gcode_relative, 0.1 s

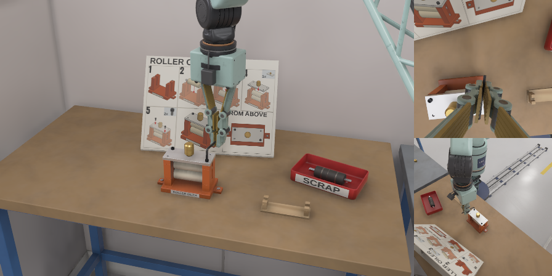R 583 -605 145, -1 1 -100, -98 21 1, 3. Camera 301 475 721, 25 -85 -46, -96 -28 0

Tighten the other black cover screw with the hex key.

G91 G1 X-5.1 Y2.0 Z-0.1 A0.2 B-0.1 C-5.0 S0.1
